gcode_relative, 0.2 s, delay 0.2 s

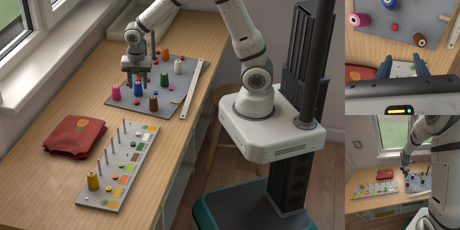R 461 -208 139, 0 0 -100, -92 39 0, 45. Base. Camera 820 1350 1176, -24 -76 -60, -95 32 -2

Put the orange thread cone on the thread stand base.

G91 G1 X-27.5 Y-39.1 Z-1.2 A-0.2 B0.0 C-7.5 S45.4
